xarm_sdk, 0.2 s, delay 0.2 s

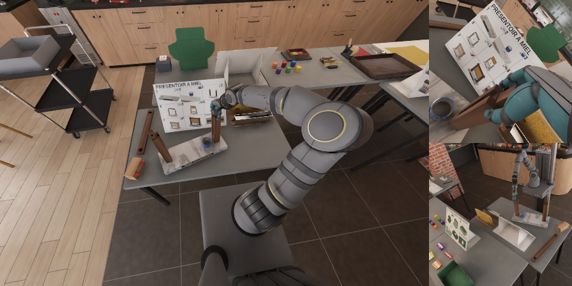R 503 66 254, -3 8 -100, 95 31 0, 35, tips 12 15 104, 17 62 105, 3 63 105. Base. Camera 9 148 771, 54 -8 -84, -15 -99 0
arm.set_servo_cartesian([502.9, 65.7, 254.3, -179.8, -4.9, 107.8])
arm.set_gripper_position(364)
arm.move_thumb(12.4, 15.3, 104.3)
arm.move_index(17.1, 62.3, 105.3)
arm.move_middle(3.0, 62.7, 105.2)
base.move(0.0, 0.0, 0.0)

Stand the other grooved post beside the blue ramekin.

arm.set_servo_cartesian([503.0, 65.7, 254.1, -179.7, -5.0, 107.8])
arm.set_gripper_position(487)
arm.move_thumb(12.2, 7.9, 104.5)
arm.move_index(17.2, 69.3, 105.4)
arm.move_middle(3.0, 70.2, 105.2)
base.move(-0.1, -0.1, 0.0)
